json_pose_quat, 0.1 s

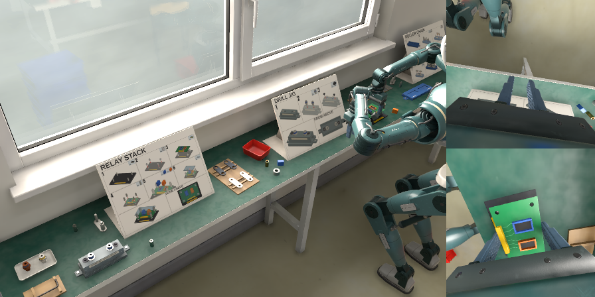R 444 -47 41, 1 0 -100, 100 2 1, 81. L 301 320 131, 0 0 -100, 6 100 0, 28. Base. Camera -556 1715 1229, 63 -48 -61, -61 -79 0
{"right": {"position": [0.444, -0.047, 0.041], "rotation": [0.003, 0.699, 0.715, 0.006], "gripper": 0.081}, "left": {"position": [0.301, 0.320, 0.131], "rotation": [0.003, -0.032, -0.999, -0.002], "gripper": 0.028}, "base": [0.000, 0.000, 0.000]}

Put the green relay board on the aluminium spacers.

{"right": {"position": [0.443, -0.046, 0.038], "rotation": [0.002, 0.700, 0.715, 0.005], "gripper": 0.073}}
